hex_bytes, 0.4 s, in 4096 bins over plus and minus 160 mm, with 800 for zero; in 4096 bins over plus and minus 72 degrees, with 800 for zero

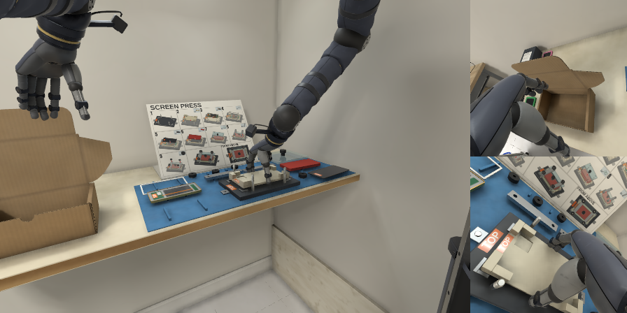R 72 267 718, -1 100 2, -47 -2 88, 89, tips 15 -5 125, 24 98 125, 6 99 125, -10 43 56, -22 42 51. L -340 33 474, 0 100 0, 90 0 -44, 96, tips 15 12 123, 21 -106 124, 4 -106 125, -13 -107 122, -28 -104 102. Camera 301, -1 27 96, 100 3 0

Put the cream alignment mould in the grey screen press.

80780383481A7E27FF3B6800800800800800800800800800800800800800800800800800800800800800000800800800800800800800800800800800800800800800
